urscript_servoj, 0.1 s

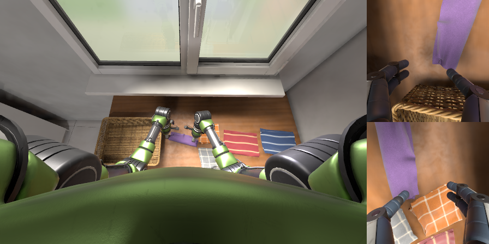R joints -20 -6 87 20 -102 33, 371 -80 76, 21 5 -98, 95 -25 20, 76, tips 0 -47 146, 12 46 147, -12 46 147. L joints -18 -3 83 8 -105 5, 396 93 72, 22 -15 -97, -96 17 -24, 75, tips 0 47 146, 12 -46 147, -12 -46 147. Torso joints 786. Base. Head 0 69. Camera 89 0 1016, 36 0 -93, 0 -100 0
servoj([-0.3484, -0.1070, 1.5122, 0.3503, -1.7739, 0.5673]) # right
rq_move(102) # right
set_thumb([0.000, -0.047, 0.146]) # right
set_index([0.012, 0.046, 0.147]) # right
set_middle([-0.012, 0.046, 0.147]) # right
servoj([-0.3101, -0.0473, 1.4432, 0.1446, -1.8372, 0.0909]) # left
rq_move(102) # left
set_thumb([0.000, 0.047, 0.146]) # left
set_index([0.012, -0.046, 0.147]) # left
set_middle([-0.012, -0.046, 0.147]) # left
set_torso([0.786])
set_base([0.000, 0.000, 0.0000])
set_head([-0.0007, 1.1997])

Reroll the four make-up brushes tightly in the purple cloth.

servoj([-0.3589, -0.1294, 1.5257, 0.3421, -1.8044, 0.5828]) # right
rq_move(101) # right
set_middle([-0.012, 0.047, 0.147]) # right
servoj([-0.3274, -0.0429, 1.4332, 0.1104, -1.8808, 0.1038]) # left
rq_move(101) # left
set_middle([-0.012, -0.046, 0.146]) # left
